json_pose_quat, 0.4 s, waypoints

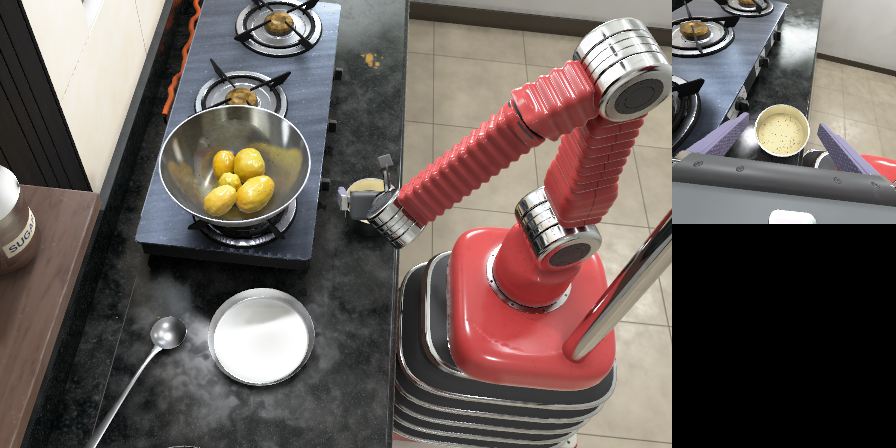R 352 -96 103, 9 -70 -71, -99 -12 0, 128. Camera 434 759 1242, -1 -56 -83, -99 -8 6
{"arm": {"position": [0.352, -0.096, 0.103], "rotation": [0.252, 0.691, -0.614, 0.286], "gripper": 0.128}}

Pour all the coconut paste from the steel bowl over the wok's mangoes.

{"arm": {"position": [0.353, -0.107, 0.069]}}
